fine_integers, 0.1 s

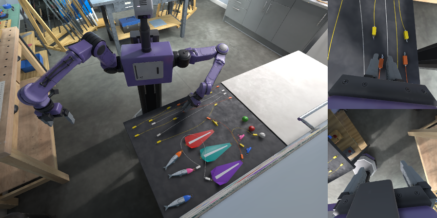R 488 -468 273, 0 0 -100, 0 -100 0, 94. L 328 233 35, 12 -57 -81, -98 -20 0, 23. Base. Camera 957 -20 934, -58 9 -81, 14 99 1
48796,-46789,27339,31411,1,2,9400,32753,23282,3529,20694,-16843,6739,2274,0,0,0

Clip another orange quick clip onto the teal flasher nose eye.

48775,-46763,27349,31417,1,2,9400,32850,22458,2276,20739,-16793,6781,2274,-2,0,3
